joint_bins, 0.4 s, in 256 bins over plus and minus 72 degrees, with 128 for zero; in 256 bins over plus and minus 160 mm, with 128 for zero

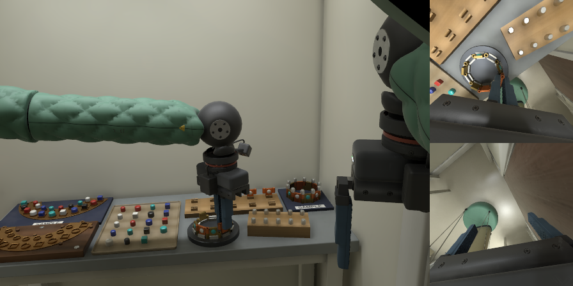R joints -26 26 15 141 33 -115 12, 354 -412 1018, 0 0 -100, 0 -100 0, 110. L joints 50 13 -84 85 -128 83 36, 667 -140 865, 0 0 -100, -59 -81 0, 6. Torso joints 943. Base. Camera -13 -324 1256, 92 26 -30, 26 -96 -6

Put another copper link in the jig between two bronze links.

128 128 128 128 128 128 128 255 128 128 128 127 128 127 128 14 128 128 128 128
